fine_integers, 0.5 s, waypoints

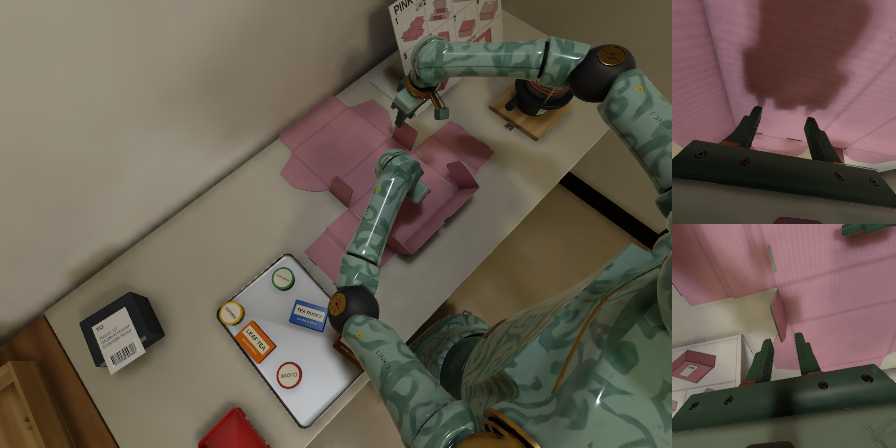R 661 -208 102, 17 1 -99, -9 100 0, 30. L 517 -110 35, 4 -42 -91, 100 9 1, 60. Base. Camera 286 287 827, 32 -22 -92, -62 -79 -3
66135,-20788,10237,-1334,29704,60,3018,51739,-10992,3529,18809,20583,-4086,5990,0,0,0

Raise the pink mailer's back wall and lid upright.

66641,-21223,7418,-1337,29710,85,0,51740,-11186,1262,18795,20601,-4092,5990,3,-1,-1
